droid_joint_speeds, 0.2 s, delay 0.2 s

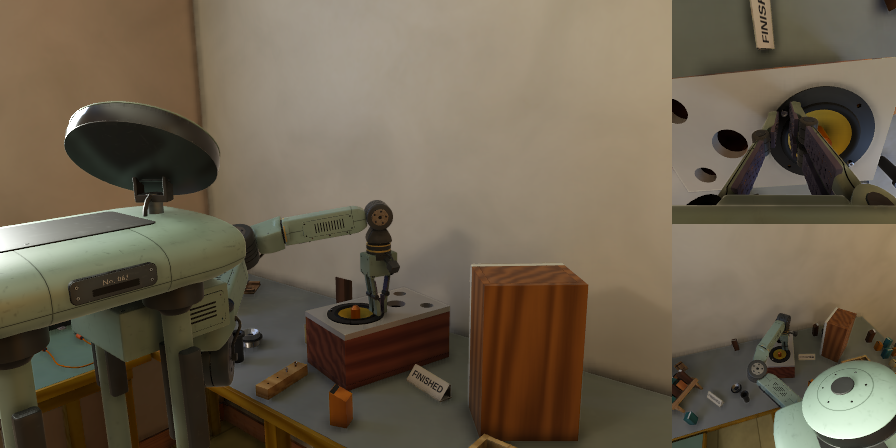R joints -46 111 83 86 69 98 67, 763 -3 173, 0 0 -100, -94 35 0, 13. Torso joints 604. Base. Camera -332 -899 701, 71 67 -21, 69 -73 -3

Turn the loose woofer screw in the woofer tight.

[-0.01, 0.05, 0.02, 0.05, -0.05, -0.04, -2.20, 0.89, -0.001, 0.000, 0.000, 0.00]
